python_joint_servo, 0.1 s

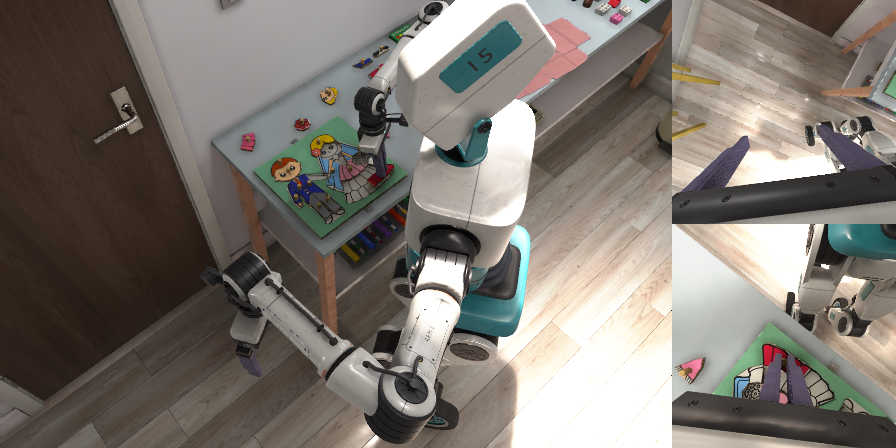R joints 81 64 -99 135 -95 84 73, 265 -233 48, -18 1 -98, 5 100 0, 10. L joints -3 112 16 113 116 -93 27, 349 404 267, 0 0 -100, 0 -100 0, 128. Torso joints 307. Base. Camera 83 754 1304, 17 -52 -84, -96 -28 -2
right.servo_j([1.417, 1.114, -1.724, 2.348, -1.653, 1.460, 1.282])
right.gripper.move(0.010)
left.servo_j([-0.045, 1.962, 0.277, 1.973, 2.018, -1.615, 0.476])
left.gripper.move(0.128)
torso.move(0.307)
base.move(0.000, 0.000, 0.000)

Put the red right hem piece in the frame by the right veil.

right.servo_j([1.410, 1.112, -1.727, 2.348, -1.663, 1.456, 1.289])
right.gripper.move(0.000)
